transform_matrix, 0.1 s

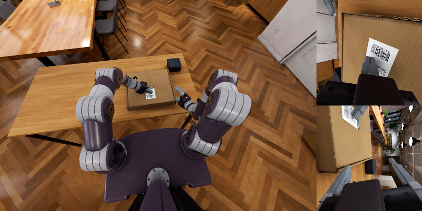R 427 -207 154, 90 36 -26, 24 11 96, 94. L 515 -23 88, 0 -70 -71, 0 71 -70, 0. Base. Camera 6 -10 839, 45 -6 -89, -14 -99 0
right matrix: -0.373 0.242 0.896 0.427 0.928 0.105 0.358 -0.207 -0.008 0.965 -0.263 0.154; gripper: 0.094
left matrix: -1.000 -0.003 -0.002 0.515 -0.001 0.709 -0.705 -0.023 0.004 -0.705 -0.709 0.088; gripper: 0.000
base: 0.000 0.000 0.000

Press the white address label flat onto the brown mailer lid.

right matrix: -0.375 0.244 0.895 0.427 0.927 0.106 0.359 -0.210 -0.007 0.964 -0.266 0.155
left matrix: -1.000 -0.002 -0.002 0.509 0.000 0.709 -0.705 -0.023 0.003 -0.705 -0.709 0.095; gripper: 0.005
